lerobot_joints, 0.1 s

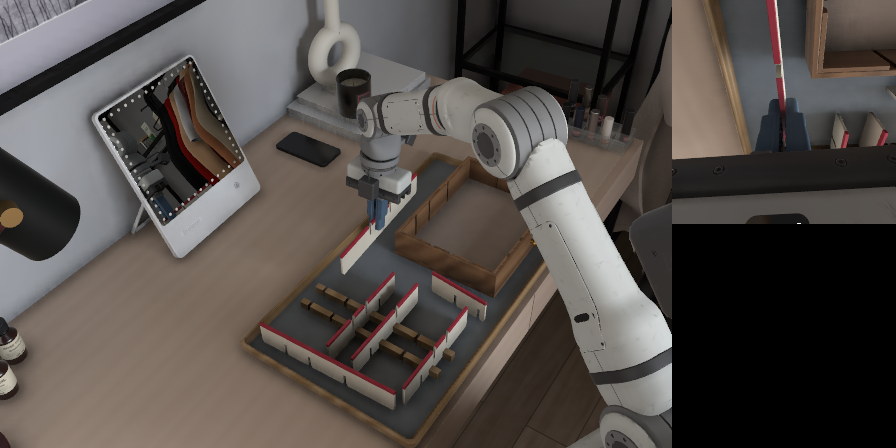R joints 1 45 76 6 62 -121, 695 12 854, -5 10 -99, -89 -45 0, 3. Torso joints 412. Camera -195 535 1779, 67 -33 -67, -49 -87 -6
{"j1.pos": 0.9, "j2.pos": 45.2, "j3.pos": 76.3, "j4.pos": 6.5, "j5.pos": 61.5, "j6.pos": -120.8, "grip.pos": 3, "t1.pos": 412.5}

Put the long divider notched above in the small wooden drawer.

{"j1.pos": 1.8, "j2.pos": 42.1, "j3.pos": 76.2, "j4.pos": 6.7, "j5.pos": 64.3, "j6.pos": -114.9, "grip.pos": 0, "t1.pos": 412.4}
